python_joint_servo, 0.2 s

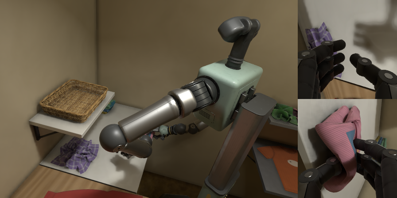R joints 4 27 -71 91 29 -17 25, 435 17 850, 74 46 -49, 42 26 87, 1, tips 0 -7 143, 23 16 147, 0 12 148, -23 16 147. L joints 45 68 -122 122 43 -55 74, 382 321 916, 64 10 -77, -76 -11 -64, 7, tips 0 13 145, 23 -12 147, 0 -12 147, -23 -12 147. Torso joints 927. Base. Camera -250 872 1833, 56 -64 -53, -69 -71 13
right.servo_j([0.072, 0.467, -1.247, 1.589, 0.499, -0.298, 0.438])
right.gripper.move(0.001)
right.move_thumb(0.000, -0.007, 0.143)
right.move_index(0.023, 0.016, 0.147)
right.move_middle(0.000, 0.012, 0.148)
right.move_ring(-0.023, 0.016, 0.147)
left.servo_j([0.781, 1.185, -2.124, 2.138, 0.750, -0.961, 1.293])
left.gripper.move(0.007)
left.move_thumb(0.000, 0.013, 0.145)
left.move_index(0.023, -0.012, 0.147)
left.move_middle(0.000, -0.012, 0.147)
left.move_ring(-0.023, -0.012, 0.147)
torso.move(0.927)
base.move(0.000, 0.000, 0.000)

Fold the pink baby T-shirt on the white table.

right.servo_j([0.060, 0.468, -1.251, 1.576, 0.508, -0.278, 0.438])
right.gripper.move(0.000)
right.move_thumb(0.000, 0.002, 0.139)
right.move_middle(0.000, 0.000, 0.143)
left.move_thumb(0.000, 0.014, 0.145)
